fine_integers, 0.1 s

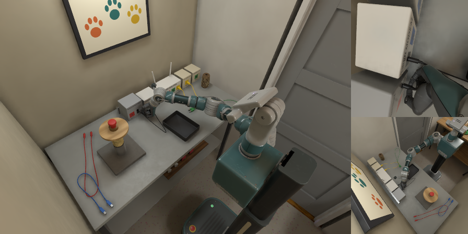R 757 7 40, 52 74 -43, -3 -49 -87, 0, tips 17 36 106, 18 58 108, 7 45 63, -10 43 56, -22 42 51. Base. Camera -37 488 961, 48 -49 -73, -70 -71 2
75736,654,4030,-20266,3637,-5456,0,1666,3647,10553,1835,5751,10797,668,4476,6253,-989,4325,5602,-2191,4208,5082,0,0,0

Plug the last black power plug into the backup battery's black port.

76127,560,4185,-20257,3624,-5488,0,2011,5313,9598,2246,4065,9700,667,4427,6323,-1011,4269,5582,-2129,4142,5132,9,7,3
